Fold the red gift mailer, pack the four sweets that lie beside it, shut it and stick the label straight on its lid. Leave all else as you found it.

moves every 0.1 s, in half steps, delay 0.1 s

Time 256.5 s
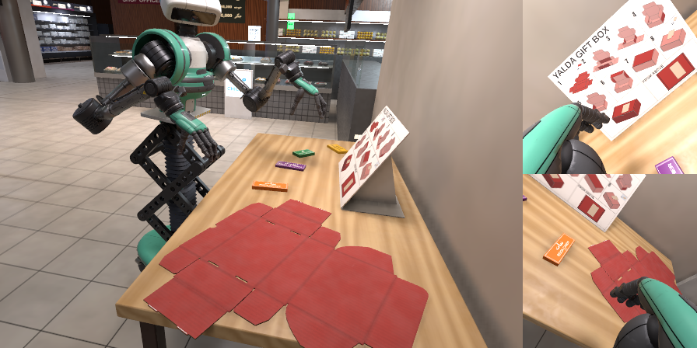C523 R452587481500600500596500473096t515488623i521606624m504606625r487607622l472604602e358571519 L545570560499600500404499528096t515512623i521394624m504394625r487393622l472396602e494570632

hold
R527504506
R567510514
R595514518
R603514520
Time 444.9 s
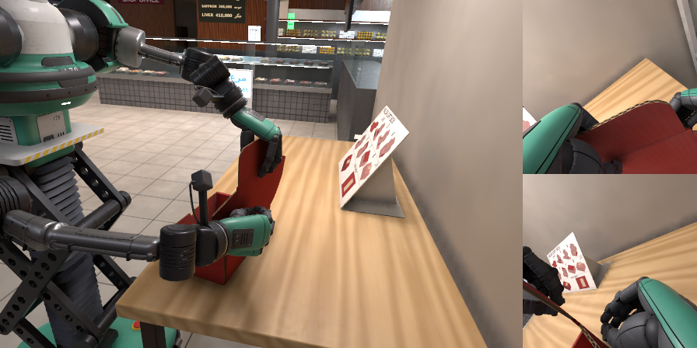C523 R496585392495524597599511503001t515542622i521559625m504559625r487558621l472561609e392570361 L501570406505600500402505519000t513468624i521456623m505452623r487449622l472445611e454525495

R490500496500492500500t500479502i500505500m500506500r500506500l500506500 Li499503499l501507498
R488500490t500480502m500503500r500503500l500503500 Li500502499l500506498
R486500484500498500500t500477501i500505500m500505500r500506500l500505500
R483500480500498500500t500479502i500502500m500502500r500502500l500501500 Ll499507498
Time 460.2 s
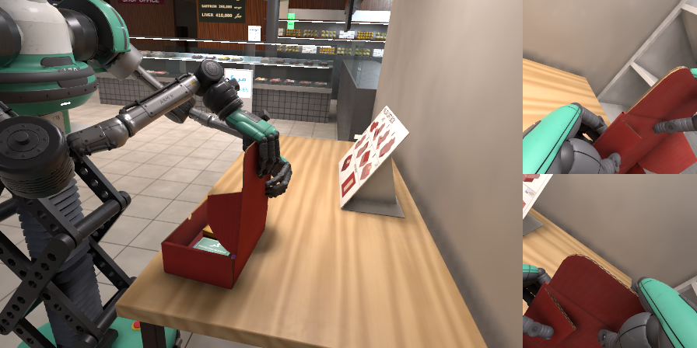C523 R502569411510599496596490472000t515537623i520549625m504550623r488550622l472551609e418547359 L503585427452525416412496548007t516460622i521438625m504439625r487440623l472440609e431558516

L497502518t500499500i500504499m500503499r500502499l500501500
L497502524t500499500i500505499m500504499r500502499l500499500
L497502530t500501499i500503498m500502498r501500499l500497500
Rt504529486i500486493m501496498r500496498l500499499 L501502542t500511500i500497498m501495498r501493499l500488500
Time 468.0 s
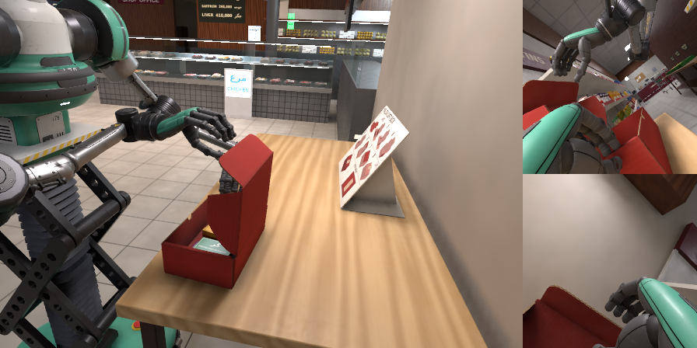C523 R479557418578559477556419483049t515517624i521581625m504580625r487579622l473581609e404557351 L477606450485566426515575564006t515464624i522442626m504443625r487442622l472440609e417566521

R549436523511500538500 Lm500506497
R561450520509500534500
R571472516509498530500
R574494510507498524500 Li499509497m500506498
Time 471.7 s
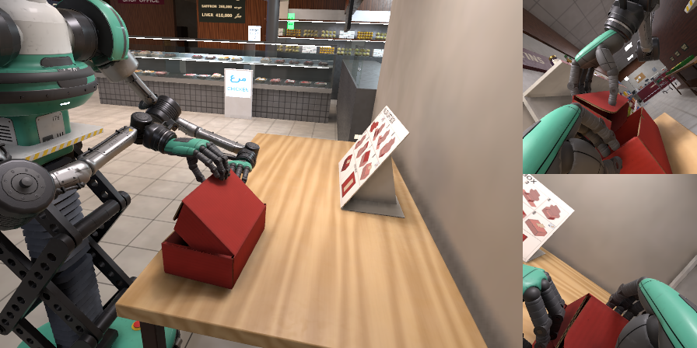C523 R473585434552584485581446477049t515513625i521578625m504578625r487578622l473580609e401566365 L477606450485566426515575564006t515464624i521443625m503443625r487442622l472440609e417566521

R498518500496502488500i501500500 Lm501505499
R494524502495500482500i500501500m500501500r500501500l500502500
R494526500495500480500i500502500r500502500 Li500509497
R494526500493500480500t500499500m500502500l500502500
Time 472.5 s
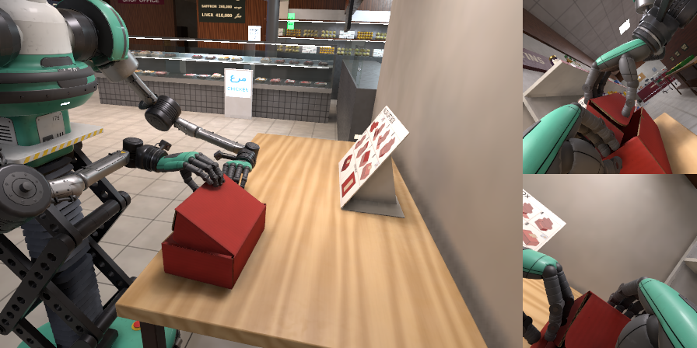C523 R470593434568570480567429481052t515513625i521580625m504580625r487580622l473583609e398569366 L477606450485566426515575564006t515464624i521443625m504443625r487442622l472440609e417566521

R496518500498500490500t501509499i500496500m500497500r500494500l500494500
R498514500r500498500
R498512502i500496499m500497499
R498510502500500502500i500495499m500496499r500498500l500498500
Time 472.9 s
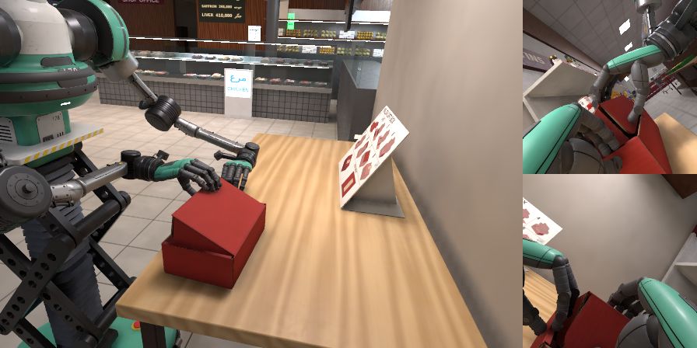C523 R468596435573564478562423482048t515516624i521579625m504579626r487578622l473577609e396570368 L477606450485566426515575564006t515464624i521443625m504443625r487442622l472440609e417566521

R498510502502500504500
R496506502504500514500t500505500e502496496
R496500502509500528500t500506500l499499500
R498496500511500540500i499495500m500496500r500498499 L500510502
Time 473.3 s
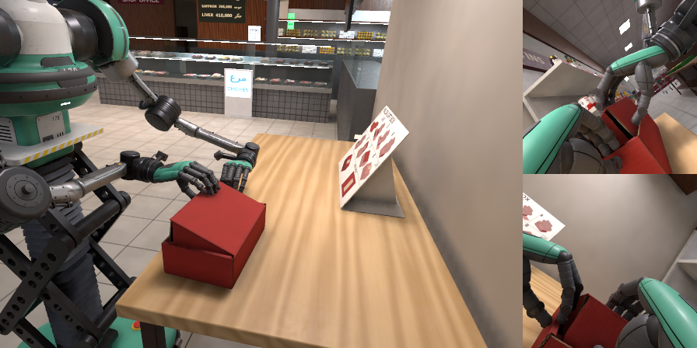C523 R467598435570568480565427481045t515518624i521578625m504578625r487577622l473575609e396570368 L477606450485566426515575564006t515464624i521442625m504443625r487442622l472440609e417566521

R496498502511500544500r500497499l500498500 L500498504
R494500502511500544500t500495500i500499500m500499500r500501500l500504500 L498482512e495492524
R494504502513500542500l500505500 L497466524m500503499
R494512500513500542500t500494500i500501500r500503500l500505500e504498502 L495448540i500504499
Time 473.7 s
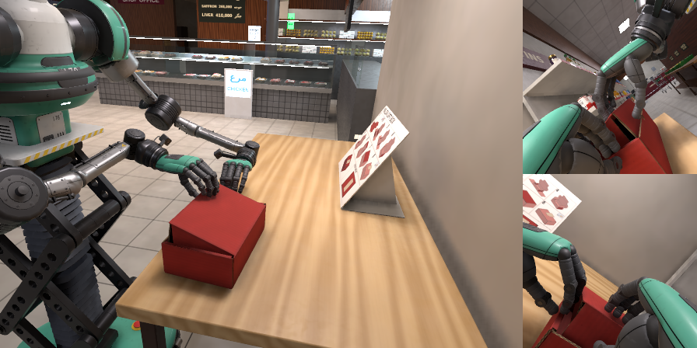C523 R465597436547587486583450476041t515522624i521577625m504578625r487575621l473575609e396570367 L477605451484567427515574565003t515464624i521447624m504445626r487442622l472440609e417566523

R496516502513500542500 L488440554i500495502m499497501
R498520502511500536500 L489450548i500492502m500496501
R498524500507500526500 L495476524i500493502
R500524498504500516500 L498494504
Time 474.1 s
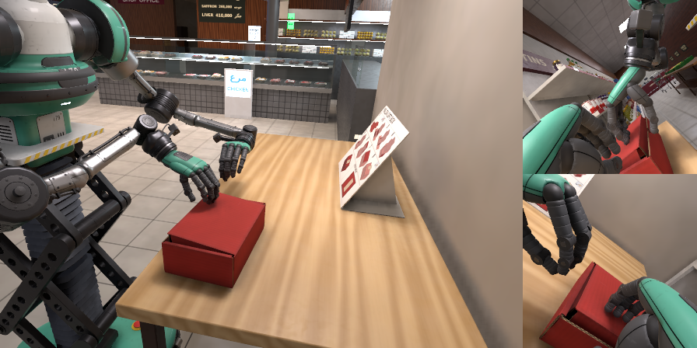C523 R464601436520598494594479472047t515516624i521577625m504579625r487578621l473580609e396570368 L475594460485567428515574566003t515464624i521446624m504444625r487442622l472440609e413562532

R502518498 L500500498m500499500
R500502500m501498500
R498480500
R502456488
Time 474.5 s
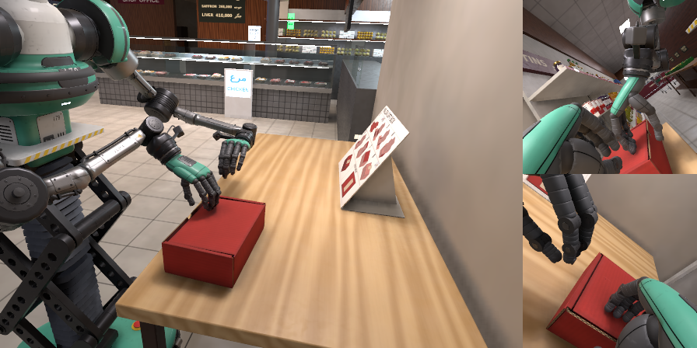C523 R463604436513599496595486472046t515516624i521577625m504577625r487578621l473580609e396570368 L475593461484567427514574565006t515464624i521443625m504443625r487442622l472440609e412562533

R507436464m500501500e513484472
R504434436m499501500
R495442412
R487458394
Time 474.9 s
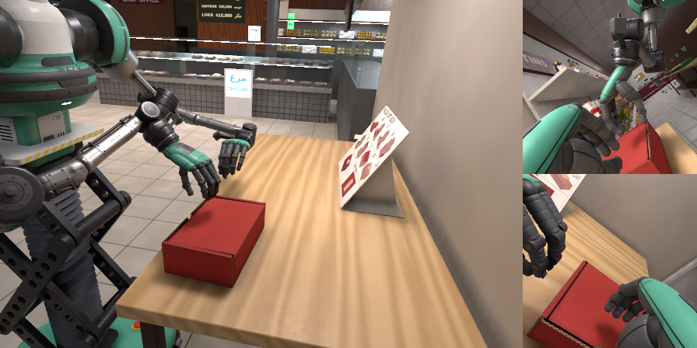C523 R464593429514599496595486472046t515516624i521577625m504577625r487578621l473580609e397568362 L475593461484567427514574565006t515464624i521443625m504442625r487442622l472440609e412562533

R481472385e453470401
R476480383e441460398
R474482383e433450400
R479486409498500500500
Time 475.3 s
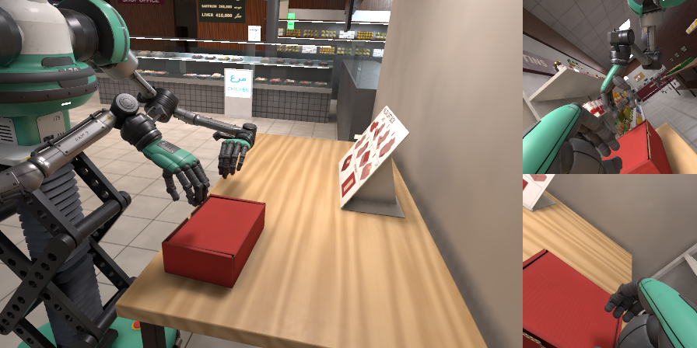C523 R460586405514599497595486472046t515516624i521577625m504577625r487578621l473580609e387562342 L475593461484567427514574565006t515464624i521443625m504442625r487442622l472440609e412562533

R491494454
hold
hold
R500500502
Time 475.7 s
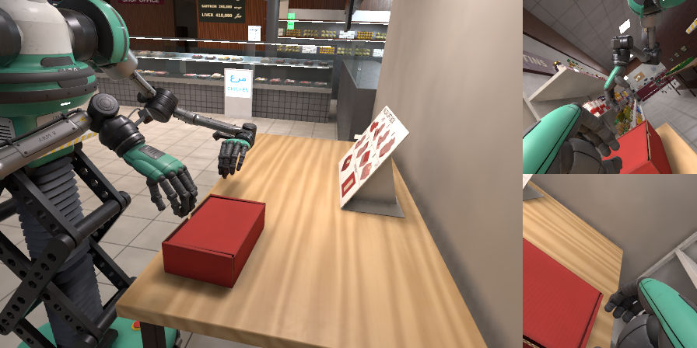C523 R457584393514599496595486472046t515516624i521577625m504577625r487578621l473580609e380556332 L475593461484567427514574565006t515464624i521443625m504442625r487442622l472440609e412562533

hold
B499504498
B499509496
B498513494
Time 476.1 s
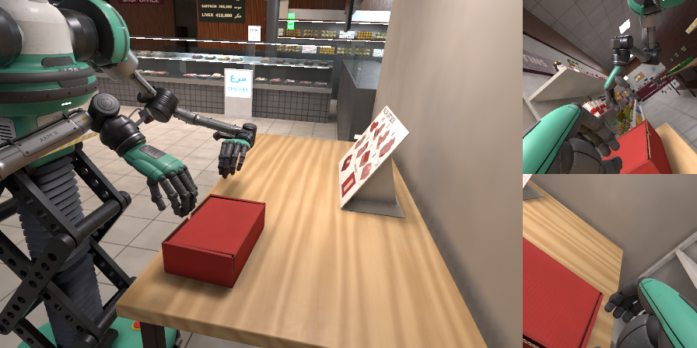C523 R457584393513599496595486472046t515516624i521577625m504577625r487578621l473580609e379556333 L475593461484567428515574566006t515464624i521443625m504442625r487442622l472440609e413562533

B498517492
B497522489
B497527487
B496531485
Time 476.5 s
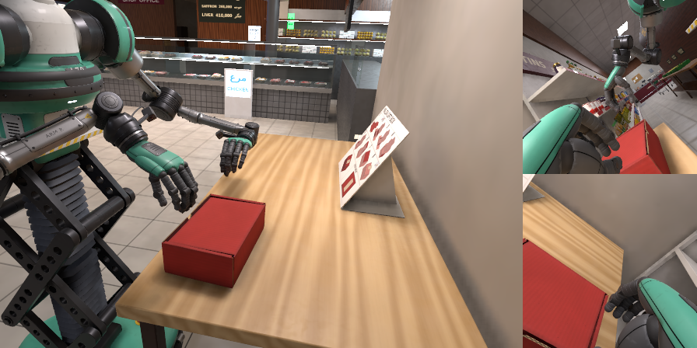C523 R457584399513599496594486470046t515516624i521577625m504577625r487578621l473580609e377556340 L476593466483567428516574565006t515464624i521443625m504442625r487442622l472440609e415562539

B496534483
B495538482
B495542480
B494545478
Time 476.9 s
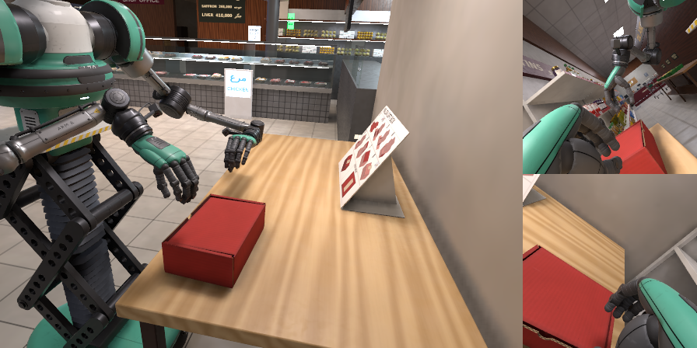C523 R456584409513599495593486465046t515516624i521577625m504577625r487578621l473580609e374556354 L478593475479567429519574564006t515464624i521443625m504442625r487442622l472440609e421562551

B494547477
B494550476
B494552475
B494554474
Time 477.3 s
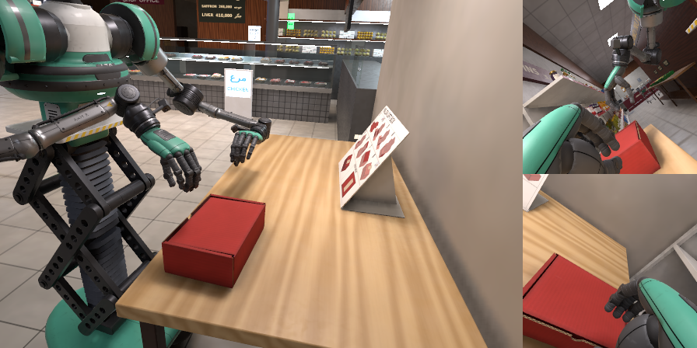C523 R455584423513599494590486459046t515516624i521577625m504577625r487578621l473580609e369556374 L482593487474567430524574563006t515464624i521443625m504442625r487442622l472440609e430562567

B493556473
B493557473
B493558473
B494558472
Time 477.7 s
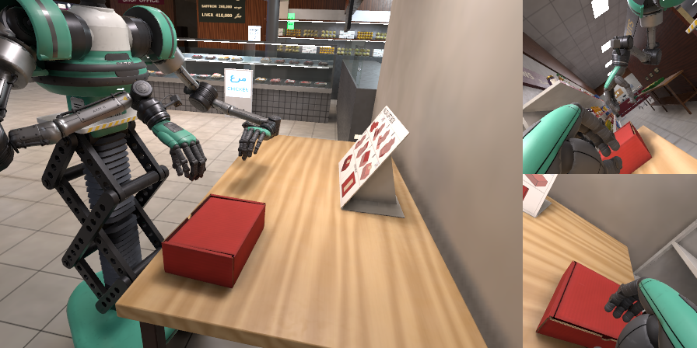C523 R455584440512599493587486452046t515516624i521577625m504577625r487578621l473580609e366556398 L487593502469567433528574561006t515464624i521443625m504442625r487442622l472440609e442562586

B493558472
B493557472
B493557473
B494556473
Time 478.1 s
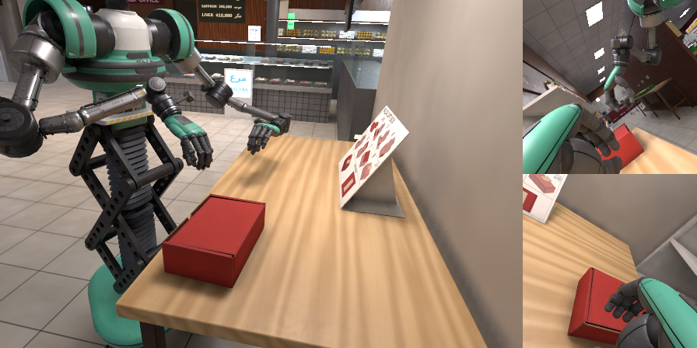C523 R458584457512599492582486445046t515516624i521577625m504577625r487578621l473580609e365556422 L495593516463567435533574558006t515464624i521443625m504442625r487442622l472440609e456562604

B494554474
B494552475
B494550476
B494548477
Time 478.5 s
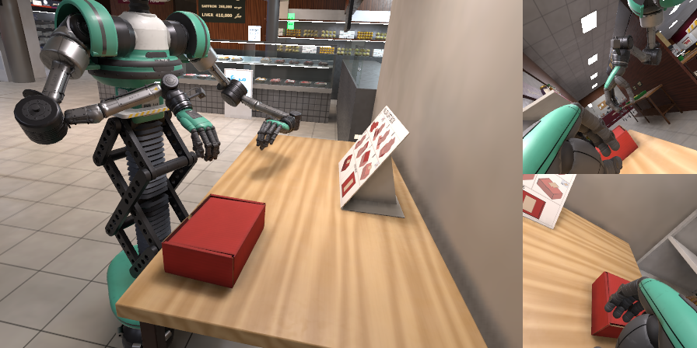C523 R461584474511599491578486439046t515516624i521577625m504577625r487578621l473580609e366556446 L502593530458567438538574555006t515464624i521443625m504442625r487442622l472440609e471562619

B494545479
B495541480
B495538482
B495535483
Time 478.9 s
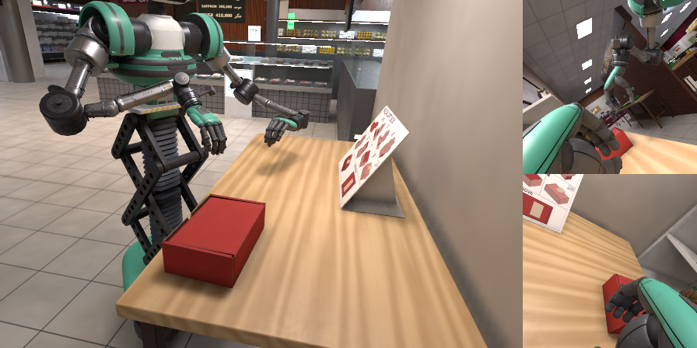C523 R464584487510599490574486434046t515516624i521577625m504577625r487578621l473580609e368556465 L509593540455567441541574553006t515464624i521443625m504442625r487442622l472440609e484562632

B496531485
B497526487
B497522490
B498518492
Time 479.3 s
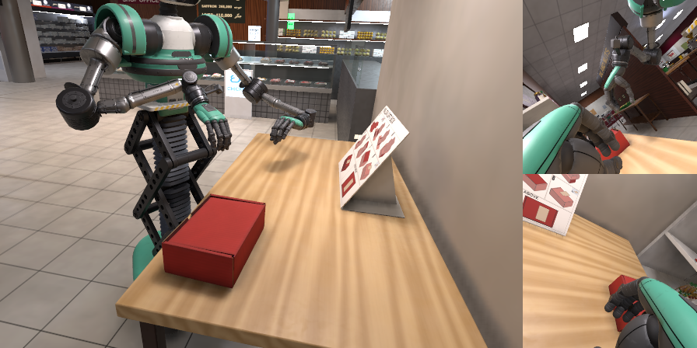C523 R468584496510599490571486431046t515516624i521577625m504577625r487578621l473580609e370556479 L515593547452567443544574551006t515464624i521443625m504442625r487442622l472440609e493562640

B498513494
B499508495
B499504498
hold
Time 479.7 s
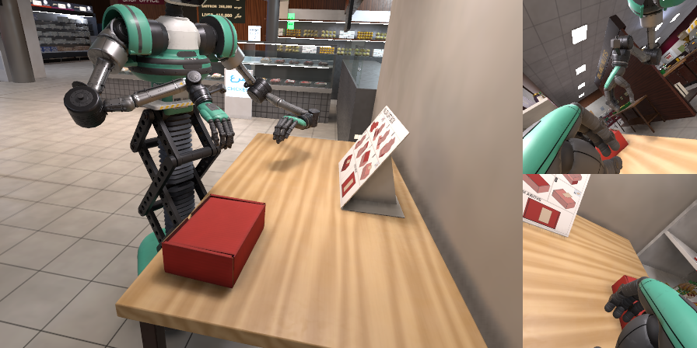C523 R469584500510599490569486429046t515516624i521577625m504577625r487578621l473580609e371556485 L517594550451567444544574550006t515464624i521443625m504442625r487442622l472440609e498562643

hold
hold
hold
hold
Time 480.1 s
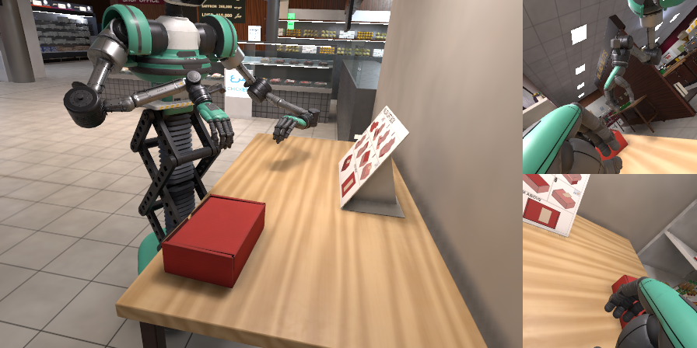C523 R469584500510599490569486429046t515516624i521577625m504577625r487578621l473580609e371556485 L517593550451567444545574550006t515464624i521443625m504442625r487442622l472440609e498562643

Lt500503501i500495501m500502499
Lt499516503i499481503m500511489r501506497l501503499
Lt500533502i497465502m501517470r502519477l506515489
Lt500540499i495462498m502512460r503520458l508522471
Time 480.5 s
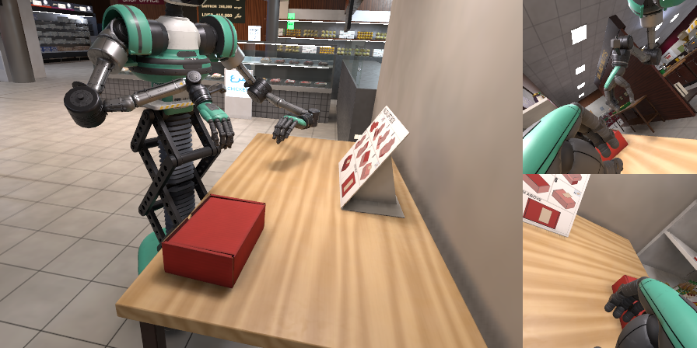C523 R469584500510599490569486429046t515516624i521577625m504577625r487578621l473580609e371556485 L517593550451567444545574550013t515469626i521435627m504447622r488443621l473441609e498562643

Lt501532496i496472495m501502464r501509455l505517460
Lr500498473l500504468
Lr500498490l499497483
Ll500499494
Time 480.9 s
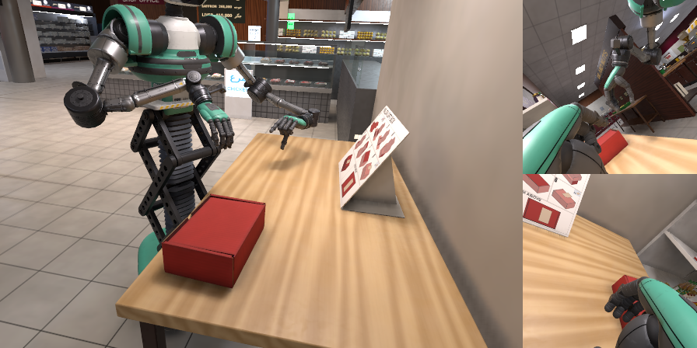C523 R469584500510599490569486429046t515516624i521577625m504577625r487578621l473580609e371556485 L517593550451567444545574550068t515510624i516396624m506457576r490461571l479463568e498562643

Lr500500498l501501497 E501499
Lr500499497l500500497 E514494
Lr500500498l500500498 E541484
Lr500500498 E576470
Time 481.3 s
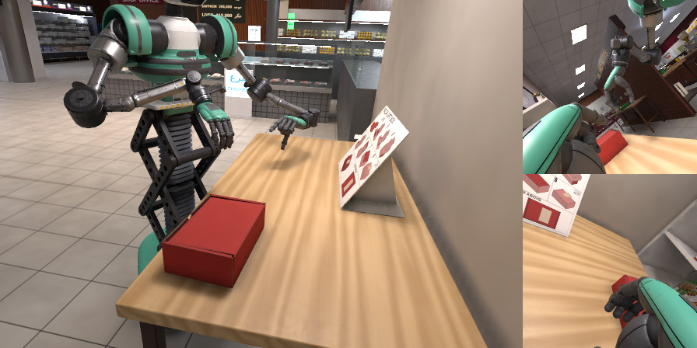C523 R469584500510599490569486429046t515516624i521577625m504577625r487578621l473580609e371556485 L517593550451567444545574550071t515512623i516394624m506457575r490460568l479462561e498562643

Ll500500499 E606459
Lr500499499 E622452
E620453
E600461
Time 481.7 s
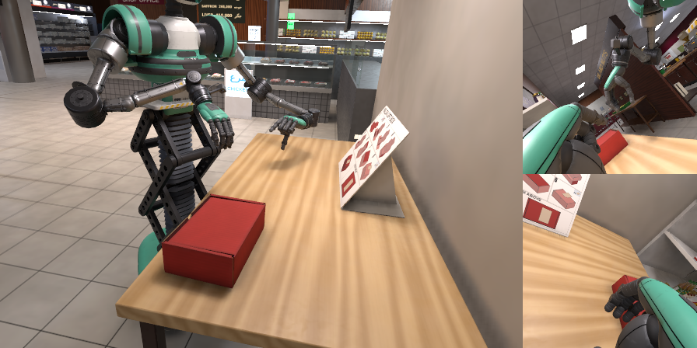C523 R469584500510599490569486429046t515516624i521577625m504577625r487578621l473580609e371556485 L517593550451567444545574550071t515512623i516394624m506457575r490460566l478461560e498562643

E566474
hold
hold
hold
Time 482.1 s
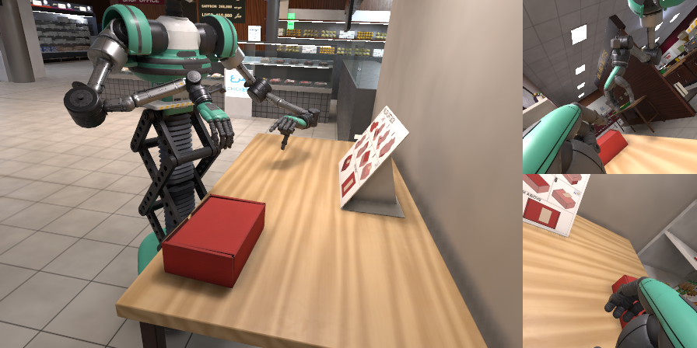C523 R469584500510599490569486429046t515516624i521577625m504577625r487578621l473580609e371556485 L517593550451567444545574550071t515512623i516394624m506457575r490460566l478461559e498562643

hold
hold
hold
L534504534496476499500t500499500i500502500
L570510566494452499500t500493502i499507502
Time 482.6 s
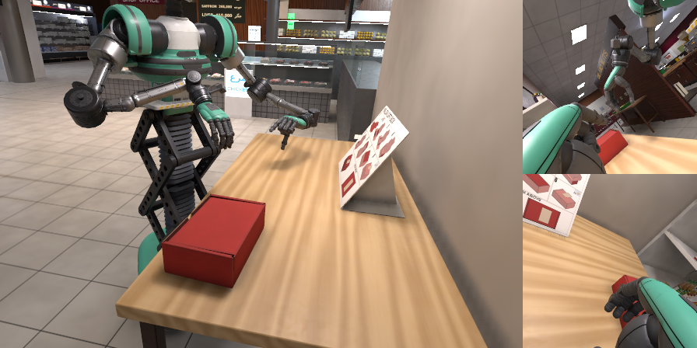C523 R469584500510599490569486429046t515516624i521577625m504577625r487578621l473580609e371556485 L517593550451567444545574550071t515512623i516394624m506457575r490460566l478461559e498562643

L584512584492440498500t500488501i500511501
L585510582492440498500t500485501i500515501
L583510579492440498500i500512500e451496557
L584510577492440498500t500490500i500511500e450500544
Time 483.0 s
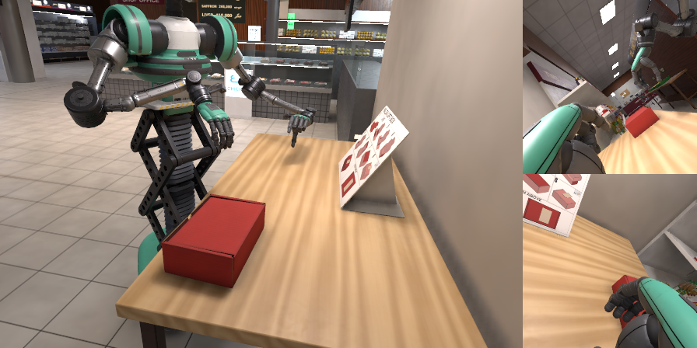C523 R469584500510599490569486429046t515516624i521577625m504577625r487578621l473580609e371556485 L534595565477564427524577560052t515500625i515407626m506457575r490460566l478461559e489561658

L584510575493438496500t500489500i500512500e446508531
L584510575493438496500t500489500i500512500e441524510
L584512577492438498500t500491500i500512500e441532491
L584512575492438498500t500491500i500510500
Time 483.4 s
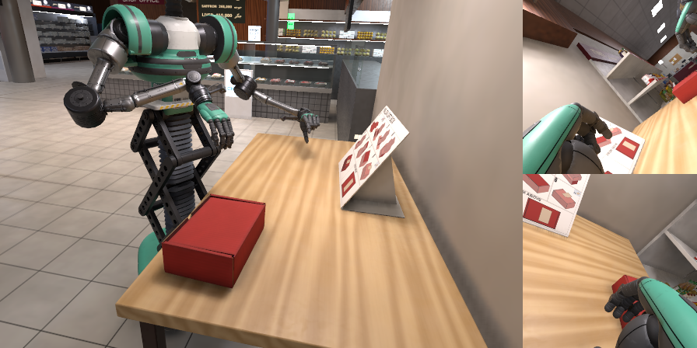C523 R469584500510599490569486429046t515516624i521577625m504577625r487578621l473580609e371556485 L554597581512560421498580560032t515487625i515422626m506457575r490460566l478461559e478563664

L584512573494438499500t500491500i500505500
L584514573494440499500t500499499i500504499
L584514573493440496500t501489497i502515496m500499498r500500498l501500499
L587516572493438496500t500496500i500501500m500499500r500500501l501500500
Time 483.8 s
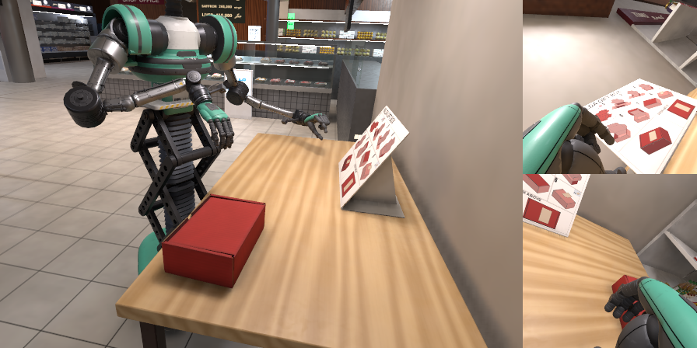C523 R469584500510599490569486429046t515516624i521577625m504577625r487578621l473580609e371556485 L573599597545556431474583550018t515477625i516431625m506457574r490460566l478461559e470569659

L587518570492438498500t500490499i500506499m500500499r500500499l500500499
L585518570492438498500t499503501i498493502m500500501r500500501l500500501
L587518570495438497500t500502501i499496501
L581520562494442499500
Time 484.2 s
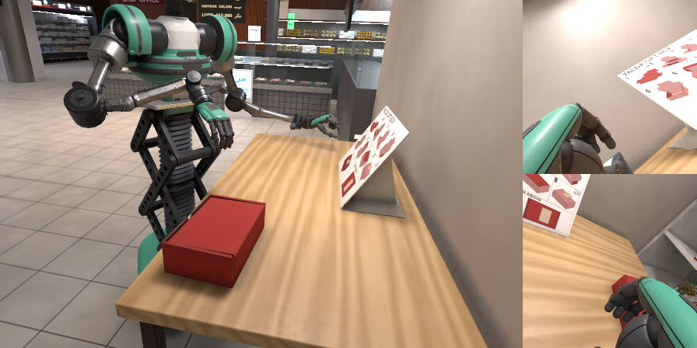C523 R469584500510599490569486429046t515516624i521577625m504577625r487578621l473580609e371556485 L592603613572552453458586530008t515470624i516438624m506457573r490460565l479461559e470575646

L551514538496462499500t500501500
hold
hold
hold
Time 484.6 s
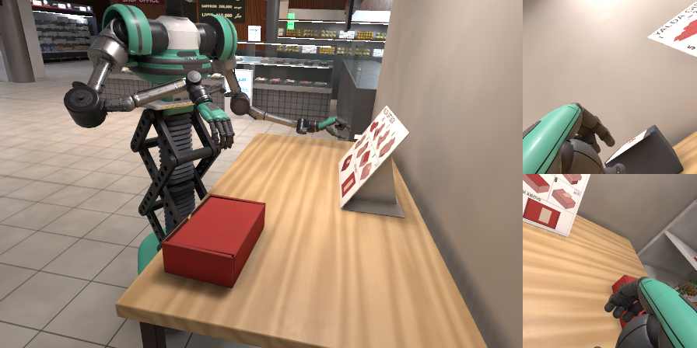C523 R469584500510599490569486429046t515516624i521577625m504577625r487578621l473580609e371556485 L603606623582550473453587515013t515473624i515433625m506456574r490460566l479461560e475576634

L500500498
hold
L515502495
L539506490
